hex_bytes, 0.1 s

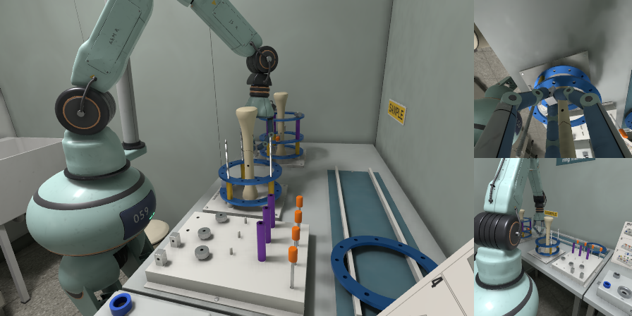R 45 233 774, -11 99 -9, 42 -3 -91, 13, tips 0 -16 146, 10 5 145, -14 7 146. Base. Camera 349, -2 33 94, 100 6 0

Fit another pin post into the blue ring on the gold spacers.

80B8088108288037FAFFF800800800800800800800800800800800800
